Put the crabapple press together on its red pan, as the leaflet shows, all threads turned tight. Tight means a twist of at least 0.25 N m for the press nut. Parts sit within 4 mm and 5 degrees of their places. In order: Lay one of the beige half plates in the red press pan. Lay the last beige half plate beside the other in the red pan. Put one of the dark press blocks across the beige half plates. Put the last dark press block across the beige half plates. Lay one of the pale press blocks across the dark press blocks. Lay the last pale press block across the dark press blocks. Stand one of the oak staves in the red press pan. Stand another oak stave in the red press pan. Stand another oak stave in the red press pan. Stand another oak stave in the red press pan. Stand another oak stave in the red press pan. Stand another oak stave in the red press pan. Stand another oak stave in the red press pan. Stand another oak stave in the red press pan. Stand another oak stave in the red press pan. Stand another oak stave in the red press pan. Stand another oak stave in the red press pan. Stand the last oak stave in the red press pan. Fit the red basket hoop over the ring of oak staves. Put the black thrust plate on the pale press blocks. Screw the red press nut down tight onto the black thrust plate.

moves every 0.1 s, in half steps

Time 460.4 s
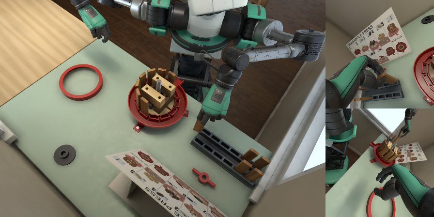C560 R445676436500600499576499435021t515528624i523564625m506565626r490540566l478539560e442679511 L543669338500600500539500592007t515466624i523443625m507444625r490458557l478458551e634636393

L389484545500474500500r500499499e394464497
L387490546499476503500e391470503
L387500546499478503500e389480509
L394508542500482500500e390490513
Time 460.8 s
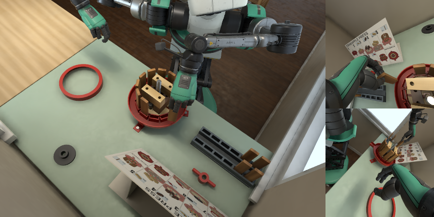C560 R445676436500600499576499435021t515528624i523564625m506565626r490540566l478539560e442679511 L519668347499600500522500597007t515466624i523443625m507444625r490457556l478458551e610629393

L403512538500484500500e398498518
L430512528500490500500
L459508517
L481504507e482516495
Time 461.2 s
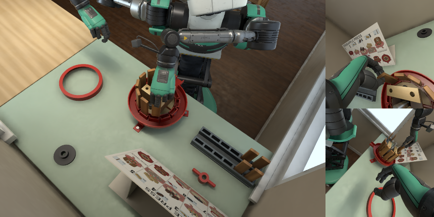C560 R444676436500600499576499435021t515528624i523564625m506565626r490540566l478539560e442679511 L505670352500600500516500599007t515466624i523443625m507444625r490457556l478458551e593630396

L493502504e492516491
L498500501e497508495
hold
hold
hold
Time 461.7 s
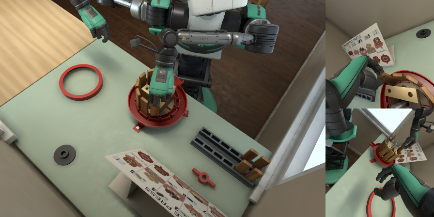C560 R445676436500600499576499435021t515528624i523564625m506565626r490540566l478539560e442679511 L504670353500600500517500599007t515466624i523443625m507444625r490457556l478458551e592632395

hold
hold
L500506500
L500514500498500501500e502514489
L499516498e503520486
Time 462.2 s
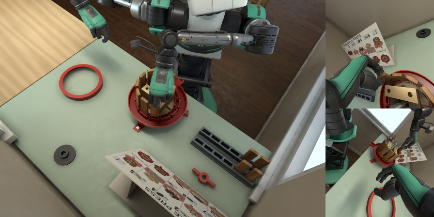C560 R445676436501600499576499435021t515528624i523564625m506565626r490540566l478539560e442679511 L504672353500600499516501599007t515466624i523443625m507444625r490457556l478458551e592633394

L500514500e504514491
L500516500e502514492
L500516500e504508495
L500512500e503504498
